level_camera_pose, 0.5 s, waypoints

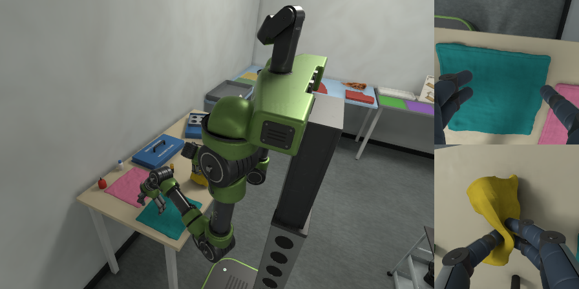R -55 919 1074, 6 99 13, -42 14 -90, 0, tips 0 -8 146, 12 6 148, -12 6 147. L -257 894 773, 0 100 0, -91 0 42, 84, tips 0 51 146, 12 -50 147, -12 -50 147. Base. Camera 1014, 3 56 83, 100 -6 0
R486730518506599513458514410000t500500500i500500500m500500500 L436724443500600500409500542084t500500500i500500500m500500500 B500500500

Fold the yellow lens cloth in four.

R483736511510597522459524412000t500532480i500475486m500475486 L436723443500600500409500541085t500501500
